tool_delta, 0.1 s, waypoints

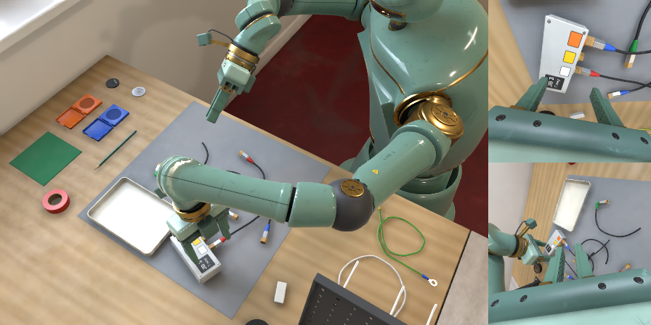R -66 674 632, -46 74 -50, -10 51 85, 18. L -70 823 400, 19 97 -15, 76 -5 65, 73. Camera 885, 0 80 60, 100 0 0

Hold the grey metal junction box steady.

R507491515496502507500 L485471509509492505500
